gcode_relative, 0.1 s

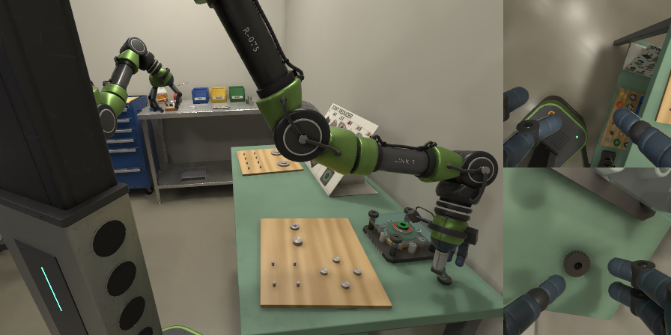R 258 -705 51, 20 -24 -95, 86 -43 28, 36, tips 0 -27 145, 12 26 147, -12 26 147. L 513 279 307, 18 3 -98, 66 -75 10, 57, tips 0 31 145, 12 -57 147, -12 -29 147. Base. Camera -345 -508 515, 82 40 -41, 42 -91 -3

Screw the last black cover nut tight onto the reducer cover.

T1 G91 G1 X0.2 Y-0.2 Z0.9 A1.6 B2.7 C8.2 S36.0
